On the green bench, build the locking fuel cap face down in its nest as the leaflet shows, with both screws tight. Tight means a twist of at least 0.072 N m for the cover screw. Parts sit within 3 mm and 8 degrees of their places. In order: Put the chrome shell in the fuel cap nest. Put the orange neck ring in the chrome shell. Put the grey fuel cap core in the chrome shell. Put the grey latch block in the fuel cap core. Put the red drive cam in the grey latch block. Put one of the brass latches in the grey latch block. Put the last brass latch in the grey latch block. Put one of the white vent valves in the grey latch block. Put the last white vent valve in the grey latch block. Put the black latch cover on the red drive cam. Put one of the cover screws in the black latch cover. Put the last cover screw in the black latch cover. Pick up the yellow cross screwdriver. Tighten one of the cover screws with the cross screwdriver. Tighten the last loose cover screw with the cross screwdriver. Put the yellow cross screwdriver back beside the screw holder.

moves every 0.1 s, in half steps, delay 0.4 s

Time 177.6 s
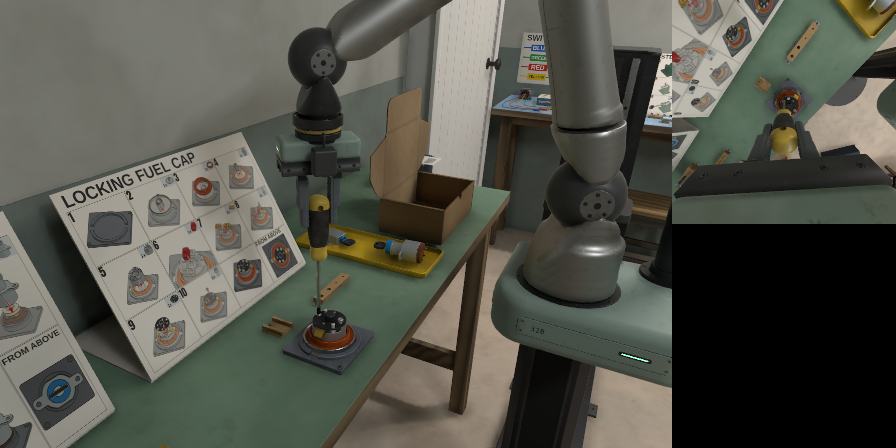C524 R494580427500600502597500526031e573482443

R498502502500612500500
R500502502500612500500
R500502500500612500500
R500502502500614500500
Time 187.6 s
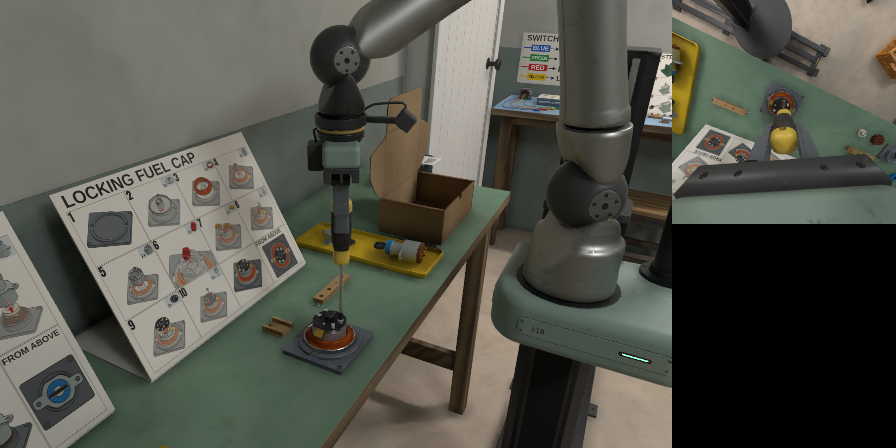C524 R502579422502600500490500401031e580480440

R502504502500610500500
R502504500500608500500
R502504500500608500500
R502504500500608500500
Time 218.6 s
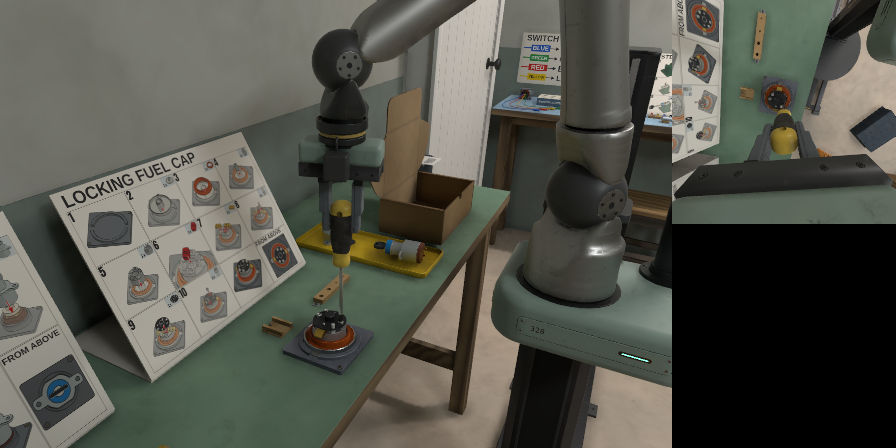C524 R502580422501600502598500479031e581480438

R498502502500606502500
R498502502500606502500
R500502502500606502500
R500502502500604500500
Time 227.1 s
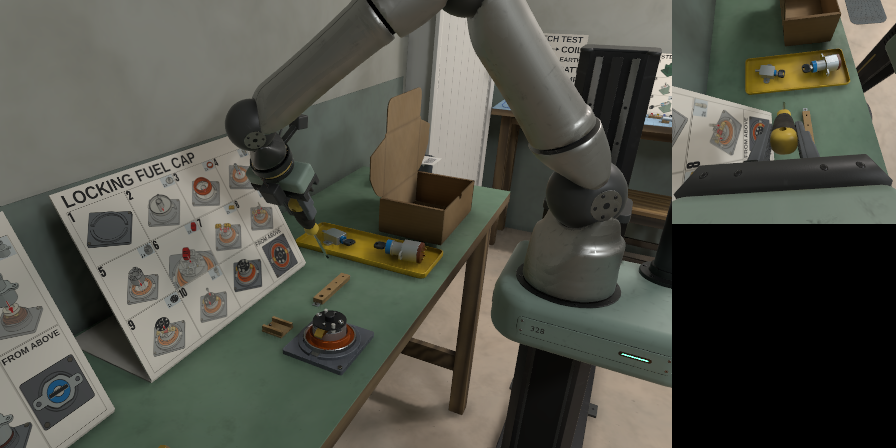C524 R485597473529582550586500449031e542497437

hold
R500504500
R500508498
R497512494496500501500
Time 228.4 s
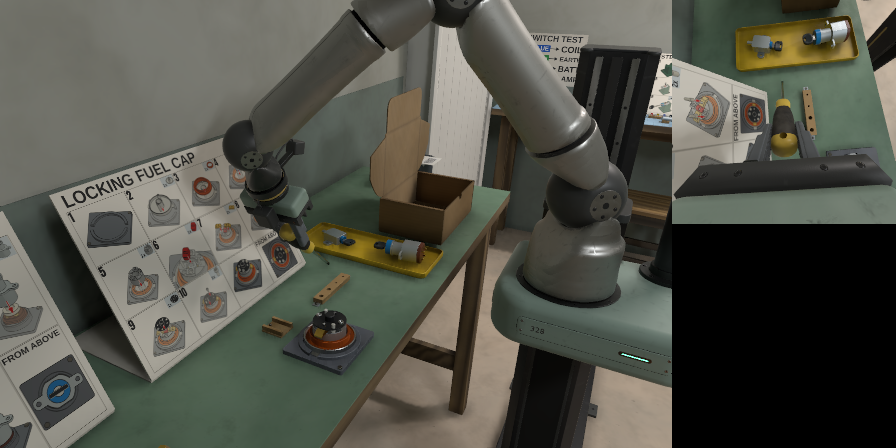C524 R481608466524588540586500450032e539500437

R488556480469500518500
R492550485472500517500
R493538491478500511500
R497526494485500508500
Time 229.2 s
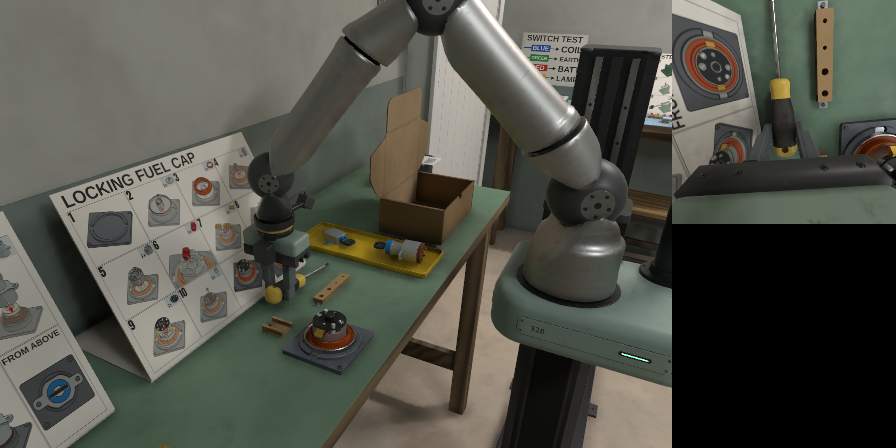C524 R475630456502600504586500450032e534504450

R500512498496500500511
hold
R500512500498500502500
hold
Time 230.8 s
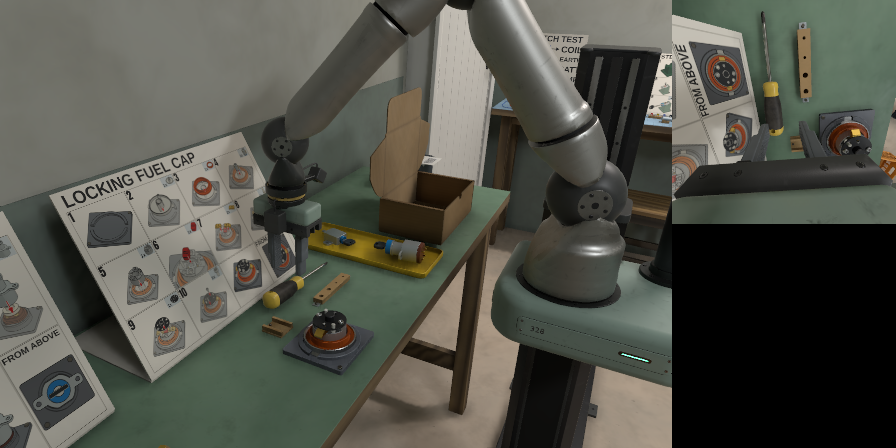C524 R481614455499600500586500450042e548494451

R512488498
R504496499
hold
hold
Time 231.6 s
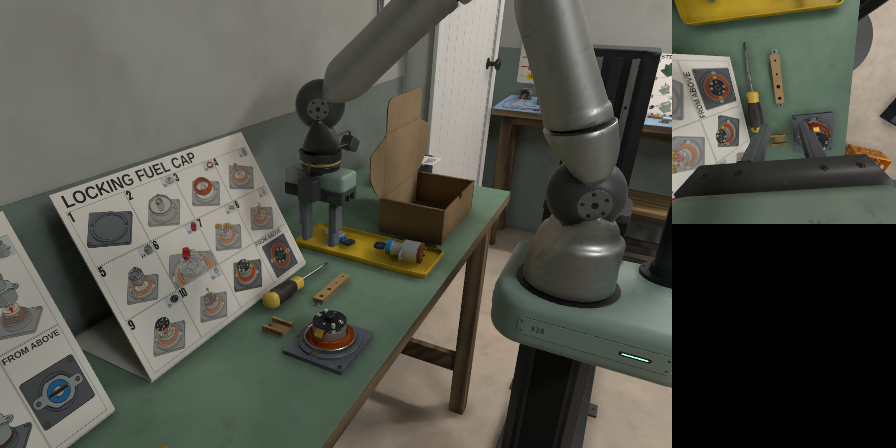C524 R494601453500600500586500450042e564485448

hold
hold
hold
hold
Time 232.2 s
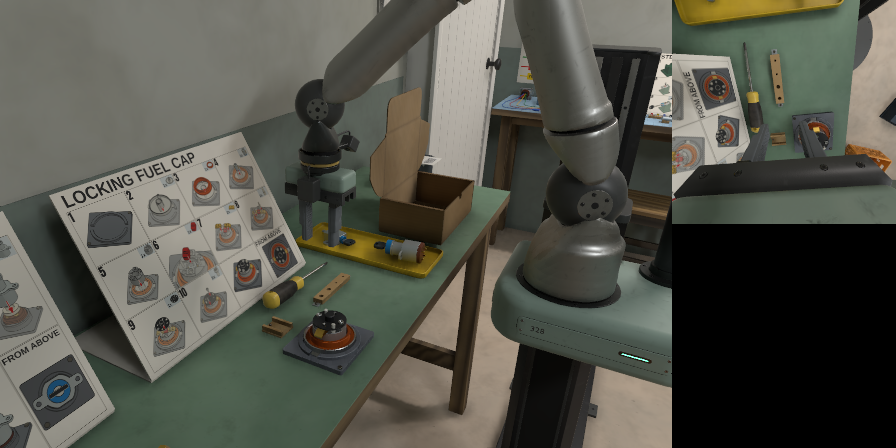C524 R494601453500600500586500450042e564485448

done
